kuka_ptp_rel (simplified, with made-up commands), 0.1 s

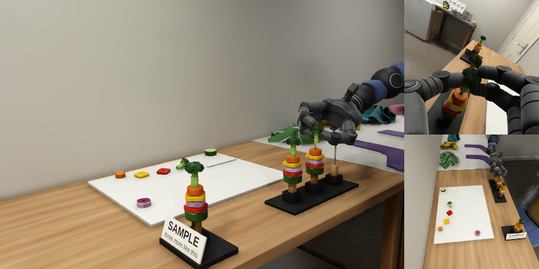R joints 92 91 -113 136 -8 28 132, 518 -213 158, 22 95 -21, 91 -13 38, 10, tips 0 -20 158, 15 18 160, -15 7 160. Torso joints 627. Camera 291 642 349, 52 -82 -21, -85 -53 -4

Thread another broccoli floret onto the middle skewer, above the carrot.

PTP_REL {A1 -0.20, A2 -0.26, A3 -0.09, A4 -0.07, A5 0.23, A6 -0.19, A7 -0.13}
GRIP(0.0)
